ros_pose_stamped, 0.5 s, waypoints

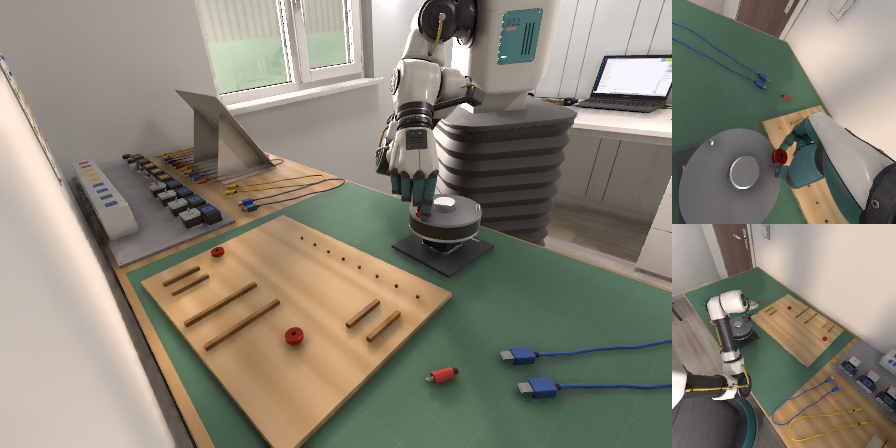R 438 -300 107, 1 1 -100, 99 -17 1, 10, tips 13 29 124, 15 64 125, 7 44 67, -10 41 59, -21 41 53. Base. Camera 975 -434 387, -88 -3 -48, 1 100 -9
pose: {position: {x: 0.4382, y: -0.3002, z: 0.1075}, orientation: {x: -0.765, y: -0.644, z: -0.006, w: 0.000}}
gripper: {position: 0.0098}
thumb: {thumb_x: 0.0133, thumb_y: 0.0290, thumb_z: 0.1244}
index: {index_x: 0.0152, index_y: 0.0635, index_z: 0.1249}
middle: {middle_x: 0.0065, middle_y: 0.0442, middle_z: 0.0666}
ring: {ring_x: -0.0097, ring_y: 0.0412, ring_z: 0.0588}
little: {little_x: -0.0214, little_y: 0.0407, little_z: 0.0534}
base: {forward: 0.0000, left: 0.0000, turn_left: 0.000}

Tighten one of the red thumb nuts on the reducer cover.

pose: {position: {x: 0.4383, y: -0.3001, z: 0.1084}, orientation: {x: -0.958, y: -0.288, z: 0.000, w: 0.000}}
gripper: {position: 0.0000}
thumb: {thumb_x: 0.0167, thumb_y: 0.0421, thumb_z: 0.1211}
index: {index_x: 0.0172, index_y: 0.0524, index_z: 0.1217}
middle: {middle_x: 0.0066, middle_y: 0.0452, middle_z: 0.0624}
ring: {ring_x: -0.0097, ring_y: 0.0422, ring_z: 0.0561}
little: {little_x: -0.0214, little_y: 0.0418, little_z: 0.0513}
base: {forward: 0.0001, left: 0.0001, turn_left: 0.000}
